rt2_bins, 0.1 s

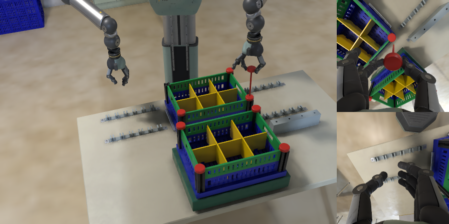R 469 -279 233, 1 1 -100, -17 99 1, 24, tips 0 -22 145, 23 20 147, 0 20 147, -23 19 147. L 540 372 350, 0 2 -100, 52 86 1, 33, tips 0 26 144, 23 -78 145, 0 -25 146, -23 -79 145. Base. Camera 1972 151 1314, -76 -9 -65, -8 100 -6

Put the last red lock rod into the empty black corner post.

0 128 128 128 128 128 128 206 128 128 128 128 128 128 128 128 128 128 128 128 120 107 127 129 127 134 219 128 128 128 128 128 128 128 128 128 128 128 128 128 128 128
